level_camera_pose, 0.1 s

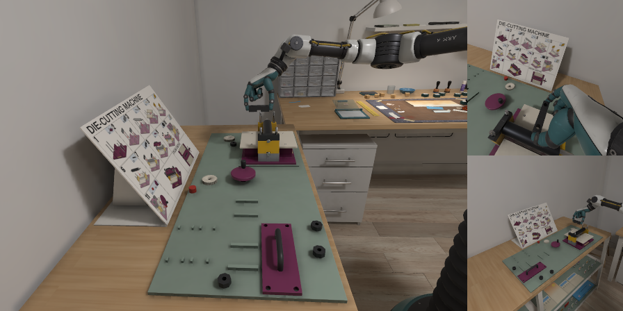R 76 274 940, -3 90 -43, -100 0 8, 43, tips 16 7 125, 15 85 125, 7 45 63, -10 43 56, -22 42 51. Base. Camera 455, -2 44 90, 100 4 0
R519568485497590457400500508043t500500500i500500500m500500500r500500500l500500500 B500500500

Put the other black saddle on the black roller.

R523569497497590457400500508028t501531496i503470495m500499500
